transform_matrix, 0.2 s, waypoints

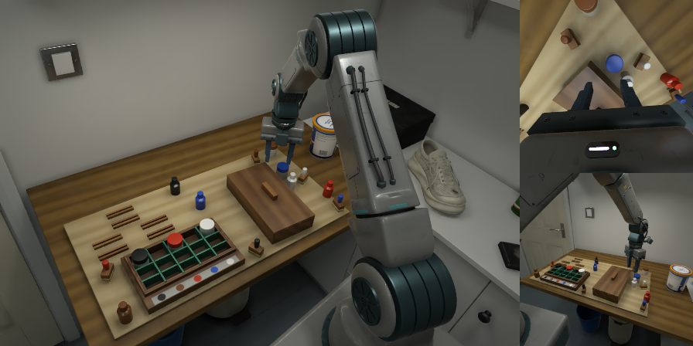R 558 -277 101, 0 0 -100, -73 -68 0, 49. Base. Camera -8 389 787, 52 -55 -65, -67 -74 9
matrix: 0.678 -0.735 -0.002 0.558 -0.735 -0.678 0.001 -0.277 -0.002 0.001 -1.000 0.101; gripper: 0.049
base: 0.000 0.000 0.000

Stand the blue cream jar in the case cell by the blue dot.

matrix: 0.623 -0.782 -0.001 0.563 -0.782 -0.623 -0.002 -0.306 0.001 0.002 -1.000 0.086
